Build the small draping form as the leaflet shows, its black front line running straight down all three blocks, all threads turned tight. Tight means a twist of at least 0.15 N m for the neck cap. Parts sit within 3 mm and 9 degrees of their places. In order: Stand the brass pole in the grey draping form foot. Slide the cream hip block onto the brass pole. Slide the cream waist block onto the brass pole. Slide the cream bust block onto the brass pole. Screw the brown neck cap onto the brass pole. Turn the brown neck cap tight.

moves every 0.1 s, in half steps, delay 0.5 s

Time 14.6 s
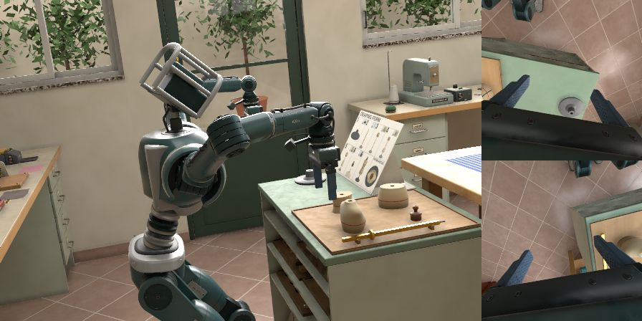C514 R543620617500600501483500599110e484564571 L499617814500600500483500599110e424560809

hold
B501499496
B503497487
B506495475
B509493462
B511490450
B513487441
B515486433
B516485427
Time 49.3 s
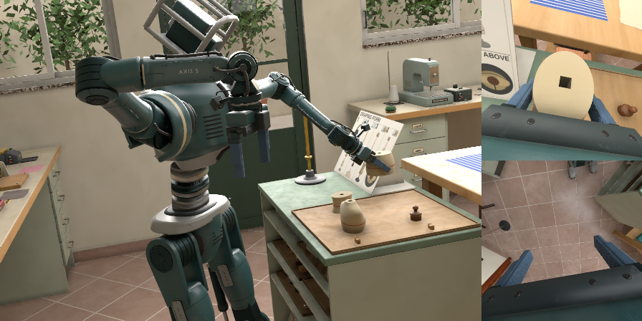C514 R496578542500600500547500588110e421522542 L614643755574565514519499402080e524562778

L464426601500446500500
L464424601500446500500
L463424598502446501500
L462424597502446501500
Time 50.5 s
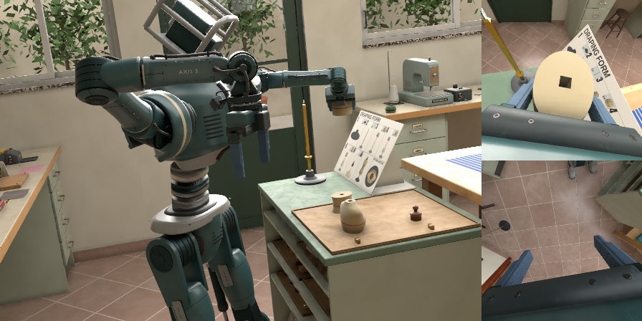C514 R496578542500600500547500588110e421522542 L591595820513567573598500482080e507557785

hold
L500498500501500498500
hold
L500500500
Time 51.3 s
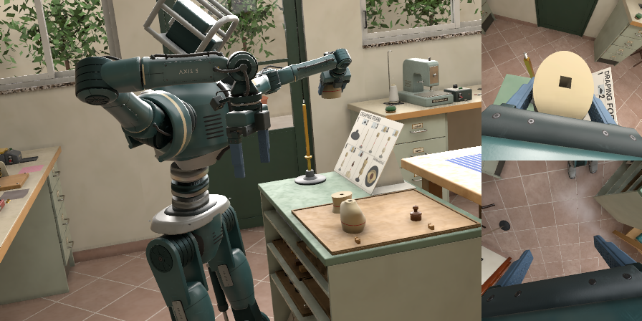C514 R496578542500600500547500588110e421522542 L584581837488566574599500516080e517557781

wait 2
L491500506
L479498514
L461496528
L447494537
L436494542e442498516
L432494543e443500515
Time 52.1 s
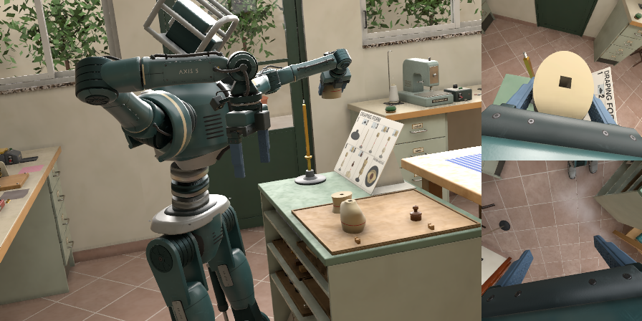C514 R496578542500600500547500588110e421522542 L584582836488566574599500516080e517557781

L433494545e446498512
L437496543
L450500532
L465504523
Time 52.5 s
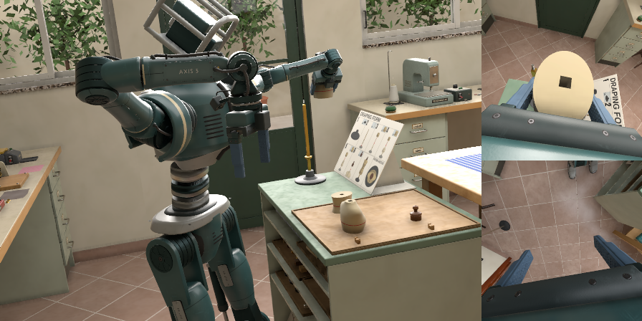C514 R496578542500600500547500588110e421522542 L573581844488566574599500516080e507556785

L482512511
L492518504
L500518500
L500518500
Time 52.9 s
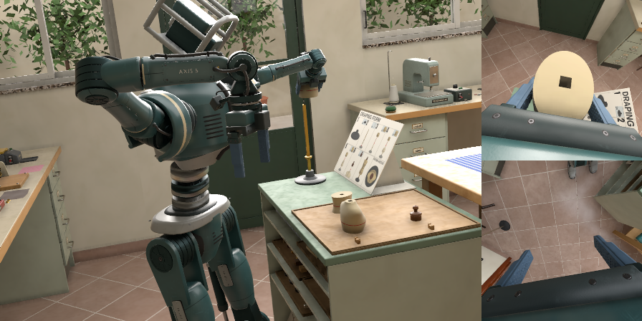C514 R496578542500600500547500588110e421522542 L561580852488566574599500516080e498556786

L500514500
L500510500
hold
hold
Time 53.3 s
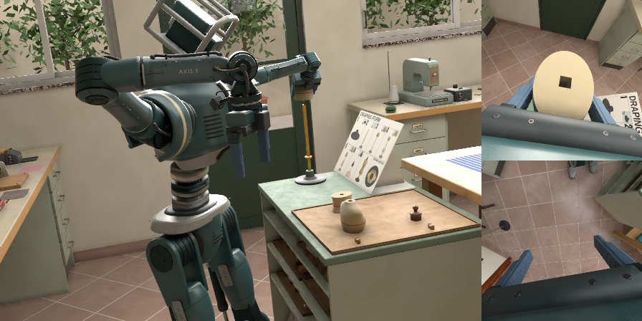C514 R496578542500600500547500588110e421522542 L557583855488566574599500516080e494556787

hold
L498502499
L498504499
L500510500
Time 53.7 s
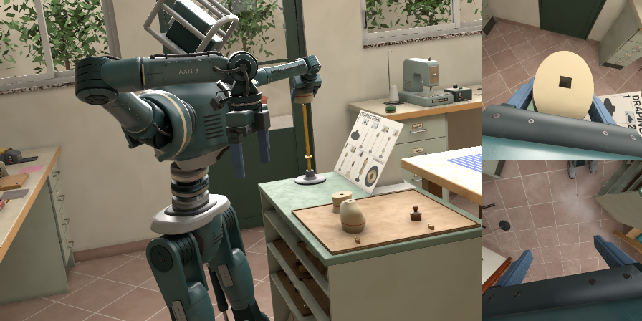C514 R496578542500600500547500588110e421522542 L557586855488566574599500516080e494556787

L500516500
L500530500
L500542500
L498560499
L500572500e502518501
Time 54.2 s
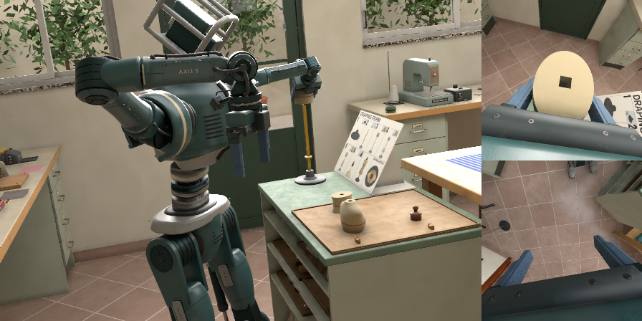C514 R496578542500600500547500588110e421522542 L557587855488566574599500516080e493556787

L500578500
L500580500500500500500
L498580499
L500580500500500500500
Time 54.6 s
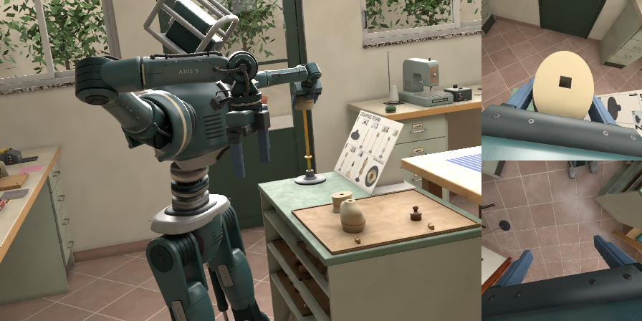C514 R496578542500600500547500588110e421522542 L557595855488566574599500516080e493557787

L500580500
L500580500e528518496
L498580499e529518495
L500578497500500500500e533518493
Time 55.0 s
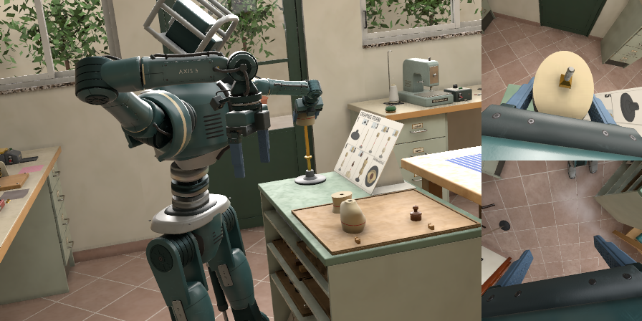C514 R496578542500600500547500588110e421522542 L557612855488566574599500516080e495560787

L501566498
L500552500
L500536500
L498522499
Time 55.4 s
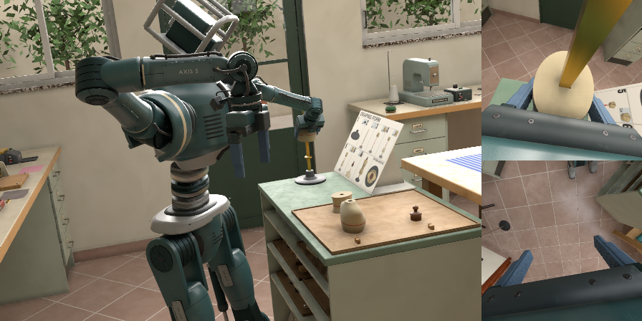C514 R496578542500600500547499588110e421522542 L557630855488566574599500516080e500563786

L500514500
L500508500
hold
hold
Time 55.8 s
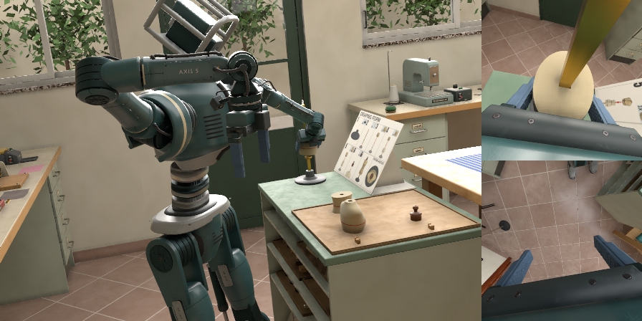C514 R496578542500600500547500588110e421522542 L557644855488566574599500516080e507566785

hold
L498502499
hold
L500504500
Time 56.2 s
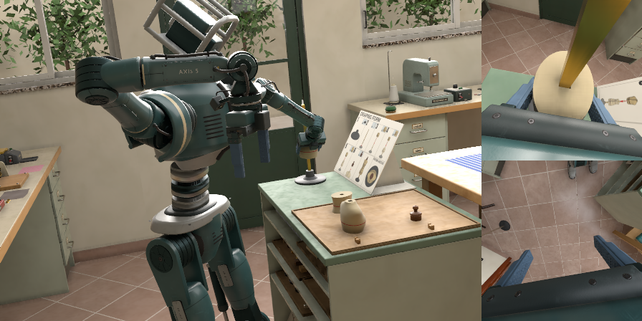C514 R496578542500600500547500588110e421522542 L557647855488566574599500516080e510567784

hold
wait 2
L497506500500500500530
hold
hold
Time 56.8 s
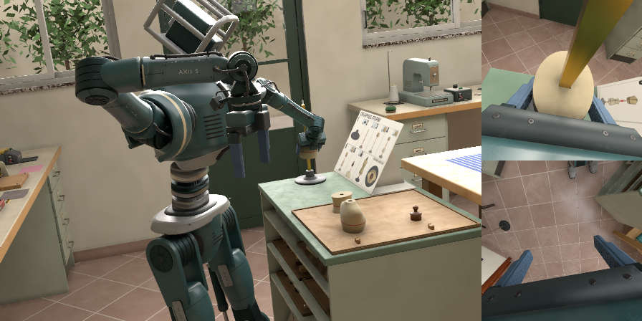C514 R496578542500600500547499588110e421522542 L558647855488566574599500516080e511567784

hold
L500498500
hold
hold
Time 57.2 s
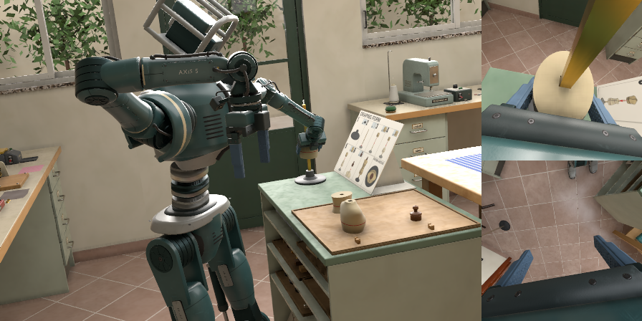C514 R496578542500600500547499588110e421522542 L558647854488566574599500516083e511567784

hold
L502498494
L503496482
L505492464
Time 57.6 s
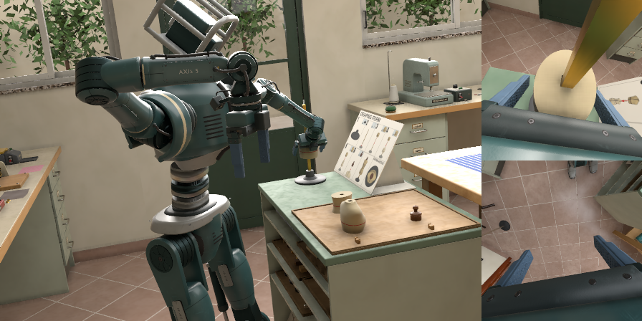C514 R496578542500600500547500588110e421522542 L557647855488566574599500516110e511567784

L508484446
L511476433
L513468430e470496507
L509452442e467498507
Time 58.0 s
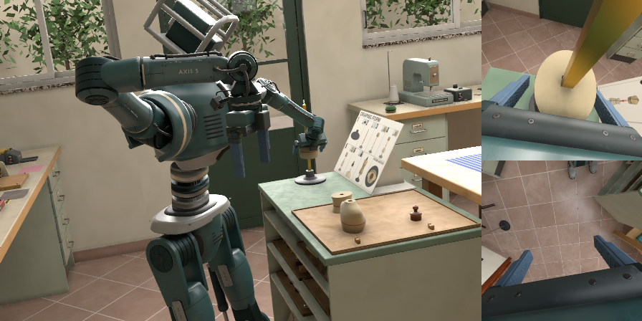C514 R496578542500600500547500588110e421522542 L557647854488566574599500516110e511567784

L507430460e467496507
L503420477e465492506
L502422491499500502500e476492505
L500442500e483494502
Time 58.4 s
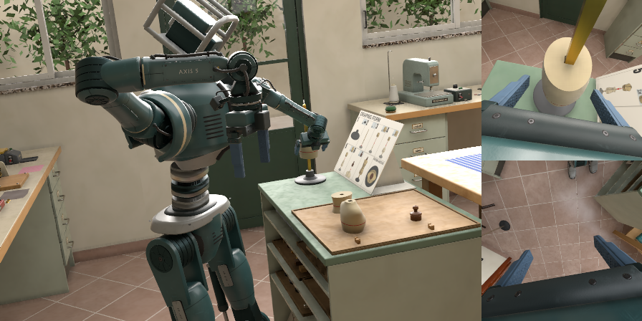C514 R496578542500600500547500588110e421522542 L559644843488566574599500516110e506565785

L500468500
L500488500
hold
hold
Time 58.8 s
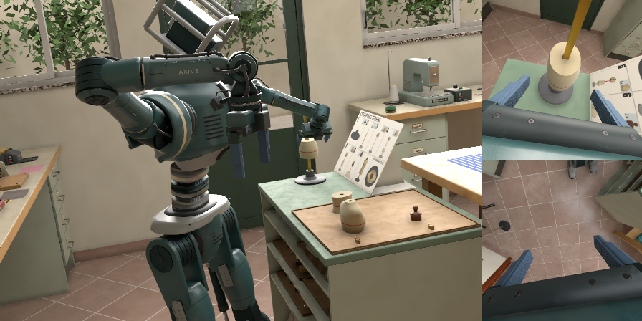C514 R496578542500600500547500588110e421522542 L561630834489566574599499516110e498564787

hold
B502498500
B507492500
B513483500
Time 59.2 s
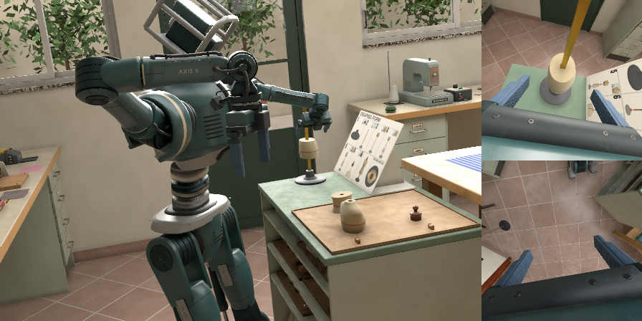C514 R496578542500600500547500588110e421522542 L561621834488566574599500516110e495563787

B519475499
B522472499
B522473499
B518477500
B512484500
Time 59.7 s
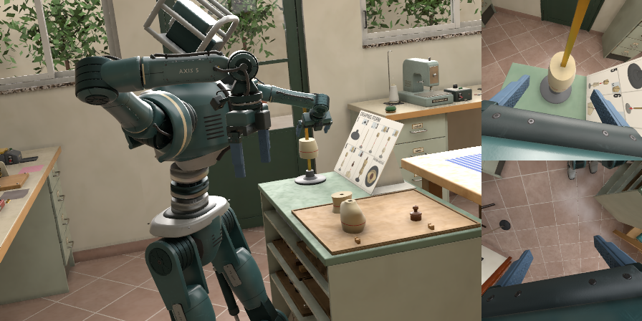C514 R496578540500600500547500588110e421522541 L561622831488566574599500516110e496563785

B505493500
hold
hold
hold
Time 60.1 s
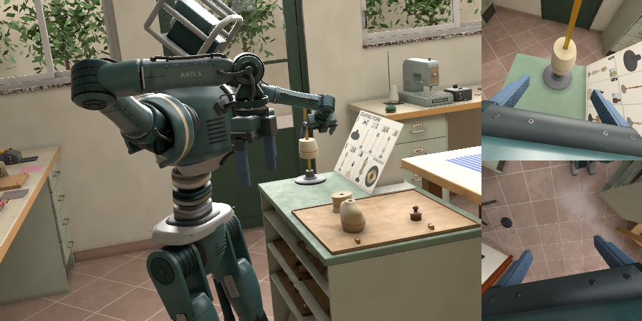C514 R499578524500600500547499588110e424522527 L564621816488566574599500515110e498563771

hold
hold
hold
hold
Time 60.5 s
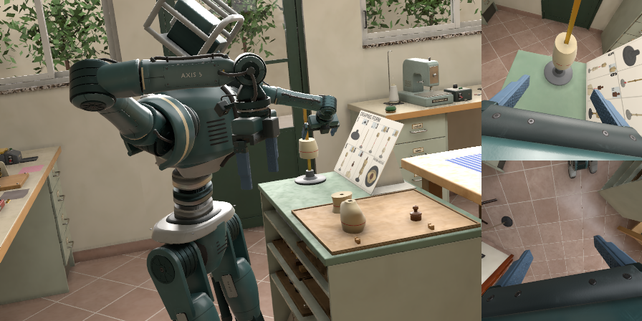C514 R499578521500600500547499588110e424522521 L565621812488566574599500515110e499563766

L502508487503508500500
L507516468505518496500
L512526444508532496500
L515536424511544496500
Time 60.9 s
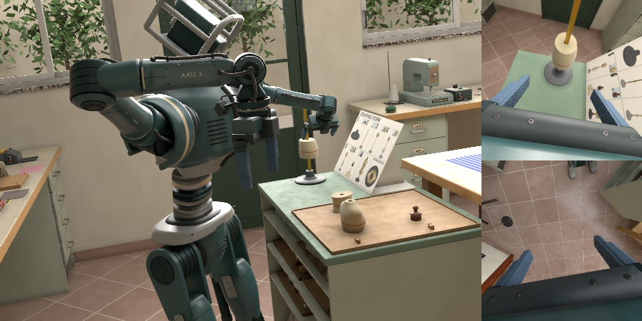C514 R499578521500600500547500588110e424522522 L565621813488566574599500515110e499563766

Re500500500 L516542407515552494500e479496501
L514542395515554494500e490496503
Re500500500 L512540391515552494500e503496500
L509538389514550495500e522494501
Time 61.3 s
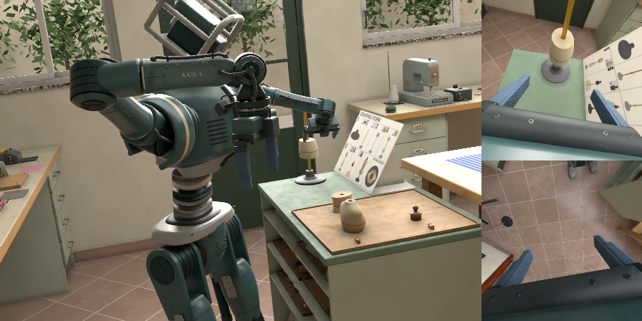C514 R499578521500600500547500588110e424522522 L566624808496564577600498506110e497563766

L506534386512548494500e556480495
L500534387512548494500e592470487
L494534385514546495500e617486476
L490532384512544494500e617512466
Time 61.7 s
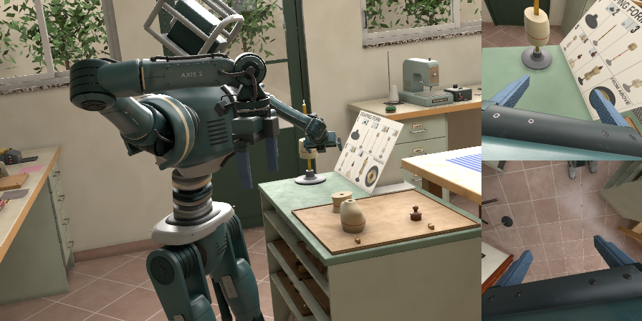C514 R499578521500600500547500588110e424522522 L569632787529555578595495468110e493561766

L488530390512542494500e603538463
L484528402511536496500
L486522426507526498500
L491514453504516498500
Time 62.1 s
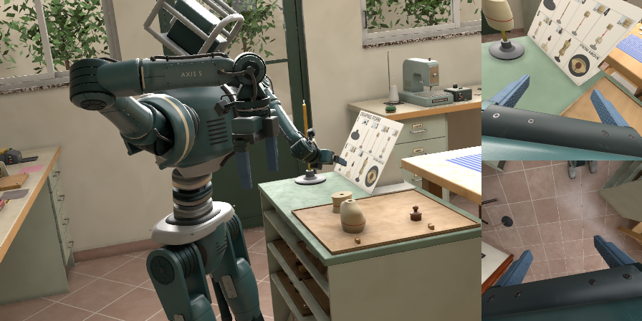C514 R499578521500600500547500588110e424522522 L569640762558546567577496436110e505557765

L494506478
hold
L500500500
L502500501500502500500
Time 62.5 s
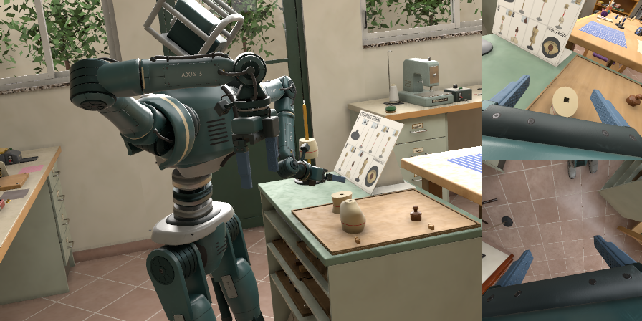C514 R499578521500600500547500588110e424522522 L565646739577539551555499417110e528564758

hold
L500500500
L500502500
L506510502
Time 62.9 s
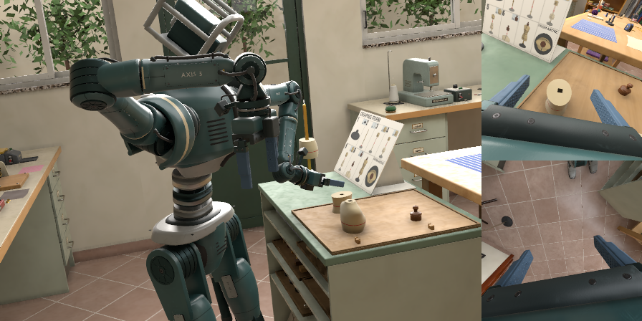C514 R499578521500600500547500588110e424522522 L564647735580537548551500414110e532568755

L514522505
L524538508497500500500
L532550511e512526487
L535558517497500500500
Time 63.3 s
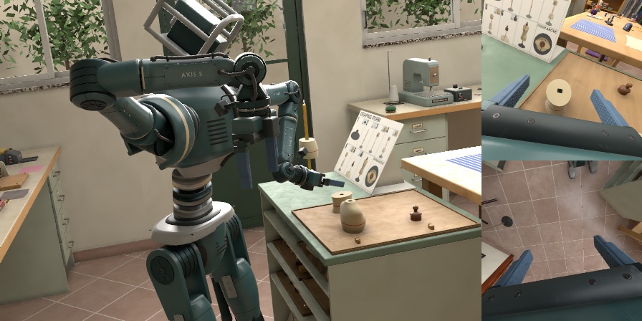C514 R499578521500600500547500588110e424522522 L564647735580537547551500414110e532568755

L533560520
L533556515
L529550515
L522542514
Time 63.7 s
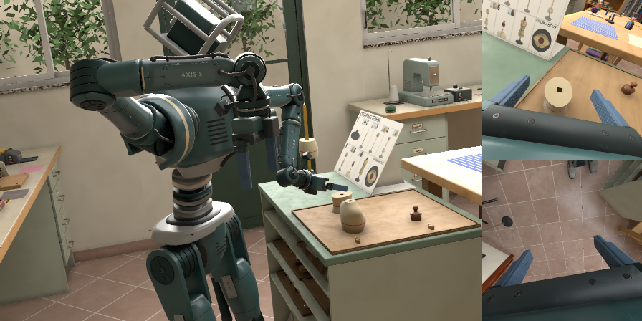C514 R499578521500600500547500588110e424522522 L568653736580538546551499414110e535570753

L517532511
L512520507
L506512505
hold
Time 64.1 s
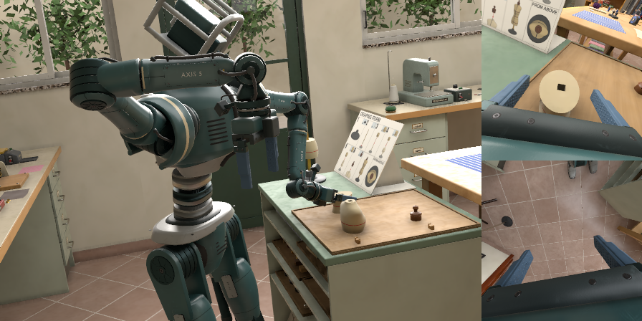C514 R499578521500600500547500588110e424522522 L575666740580538546551498414110e538577749

L500502500
L500500500500500500460
L500500500500500500460
L500500500500500500460
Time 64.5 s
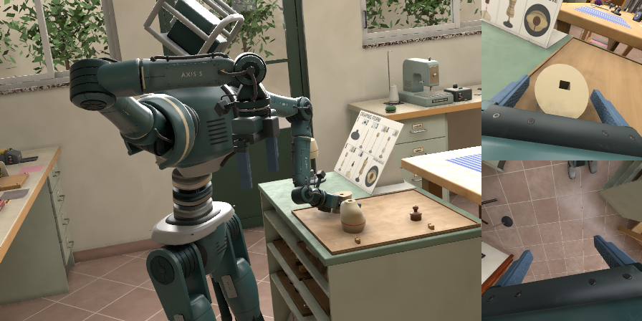C514 R499578521500600500547500588110e424522522 L579672742580538546551498414110e540582746

L500500500500500500460
L500500500500500500460
L500500500500500500460
L500500500500500500460
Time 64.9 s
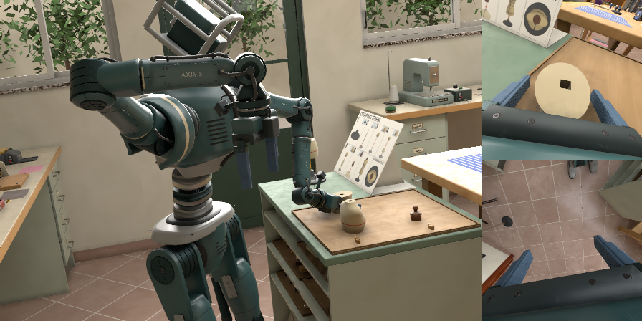C514 R499578521500600500547500588110e424522522 L579673742580539546551498414103e540582746

L500500500500500500460
L500500500500500500490
L500500500500500500490
L500500500500500500490
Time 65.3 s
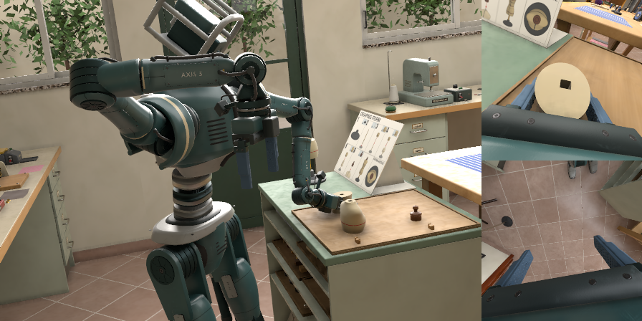C514 R499578521500600500547500588110e424522522 L579673742580539546551498414067e540582746

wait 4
L500494500
L500484500
L502466501
L499448504
L501430521500492500500
L503422542500484500500
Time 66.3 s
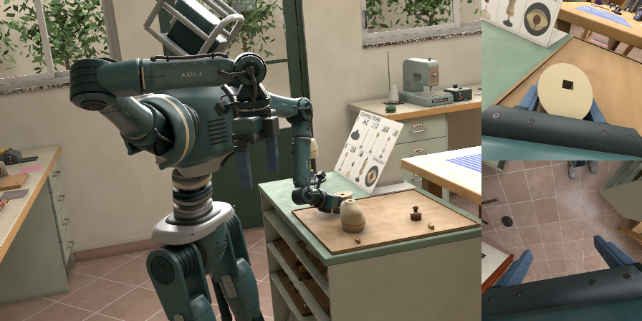C514 R499578521500600500547500588110e424522522 L579673742580539546551498414059e540582746

L503420568500476500500
L505422589501468498500
L505422602501464498500
L504424604500462500500e433448529
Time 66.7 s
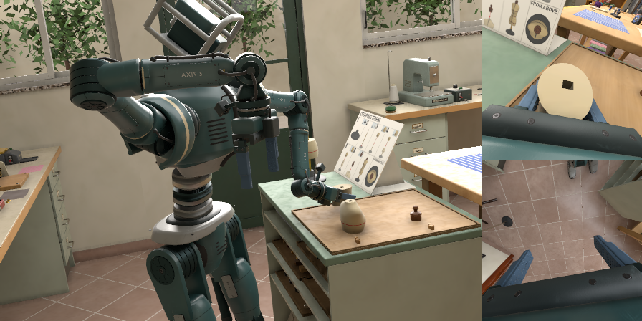C514 R499578521500600500547500588110e424522522 L579664743579539547551499414059e538576749

L502424602500462500500
L501424604500462500500
L501424604500462500500
L502424602501462498500
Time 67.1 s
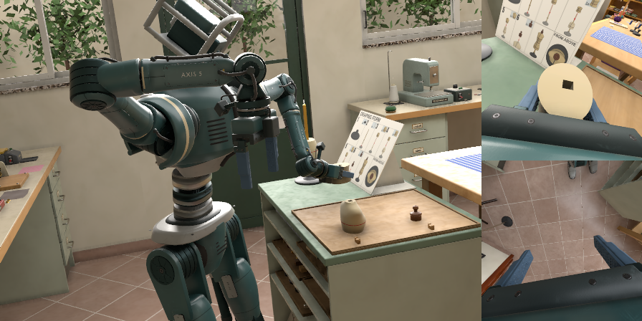C514 R499578521500600500547500588110e424522522 L580647759568538562567499426059e527562758

L504424601501462498500e474490505
L502422600502462501500e482498504
L502422600502462501500e493504502
L503424598500462500500
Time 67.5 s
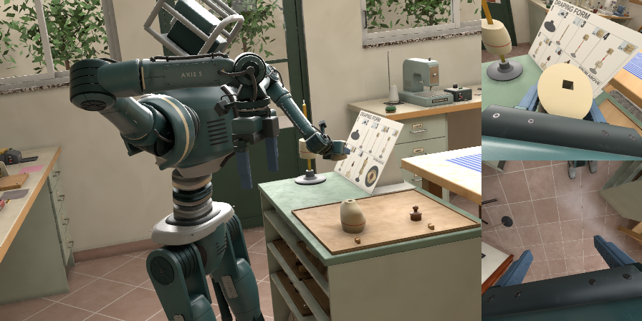C514 R499578521500600500547500588110e424522522 L581630782548539579585499448059e514552763

L503426595500464500500
L503426595502464501500
L503426592503464500500
L503432582503468500500
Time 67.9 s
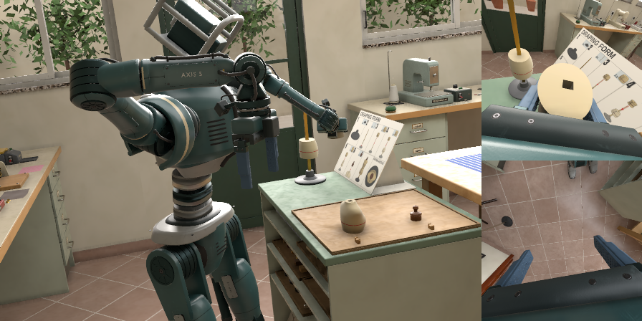C514 R499578521500600500547500588110e424522522 L582614804524538589597500474059e508549764

L501450561502476501500
L501468538502484501500
L501484518
hold
